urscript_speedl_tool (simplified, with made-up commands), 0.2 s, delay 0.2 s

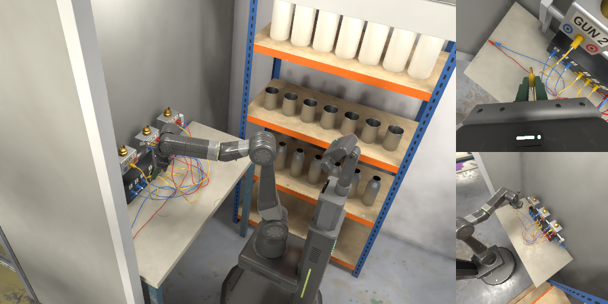R -264 1218 1232, -36 93 -10, -26 0 97, 12. Base. Camera 2256, 3 66 75, 100 -4 0

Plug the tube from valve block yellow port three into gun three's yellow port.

speedl(in_tool([-0.054, 0.176, -0.045, -0.26, 0.01, 0.67]), a=5)
rq_move(254)
set_base([0.000, 0.000, 0.00])
